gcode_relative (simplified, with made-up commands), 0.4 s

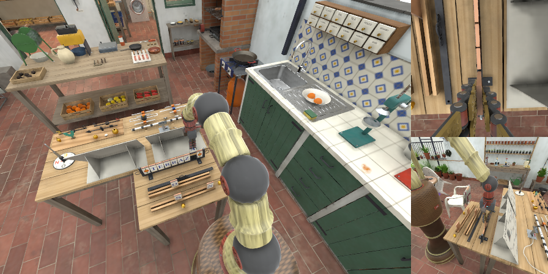R 693 -79 202, -1 0 -100, 99 -12 -1, 7. Base. Camera 49 155 1101, 57 -30 -77, -46 -89 0

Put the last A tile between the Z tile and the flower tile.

G91 G1 X1.4 Y0.1 Z-42.6 A0.0 B0.0 C0.0 S0.2
